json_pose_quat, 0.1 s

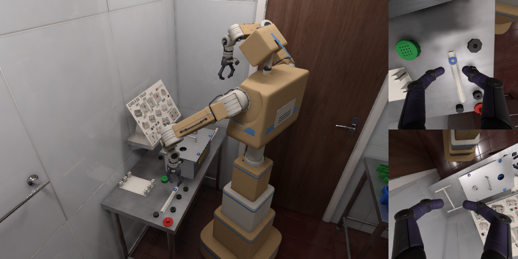R 349 -117 578, 0 0 -100, 9 100 0, 33, tips 0 -25 130, 0 24 130. L 291 397 72, -1 0 -100, -98 -21 1, 34, tips 0 26 146, 0 -25 147. Base. Camera -549 1086 1173, 58 -60 -55, -71 -70 0
{"right": {"position": [0.349, -0.117, 0.578], "rotation": [0.000, 0.044, 0.999, -0.001], "gripper": 0.033, "thumb": [0.000, -0.025, 0.130], "index": [0.000, 0.024, 0.130]}, "left": {"position": [0.291, 0.397, 0.072], "rotation": [0.004, 0.778, -0.629, -0.001], "gripper": 0.034, "thumb": [0.000, 0.026, 0.146], "index": [0.000, -0.025, 0.147]}, "base": [0.000, 0.000, 0.000]}

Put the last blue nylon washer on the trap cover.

{"right": {"gripper": 0.032}, "left": {"position": [0.292, 0.397, 0.068], "rotation": [0.001, 0.781, -0.625, 0.001], "index": [0.000, -0.026, 0.147]}}
